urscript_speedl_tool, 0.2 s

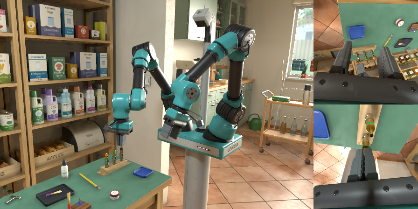R -154 405 1078, 0 100 0, -95 0 30, 3. L 61 318 949, -35 93 -11, -62 -32 -72, 50. Camera 518, 1 20 98, 100 -3 0

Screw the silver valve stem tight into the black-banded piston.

speedl(in_tool([-0.002, -0.001, 0.000, 0.00, 0.00, 1.70]), a=5) # right
rq_move(255) # right
speedl(in_tool([0.000, 0.000, 0.000, 0.00, 0.00, 0.00]), a=5) # left
rq_move(119) # left
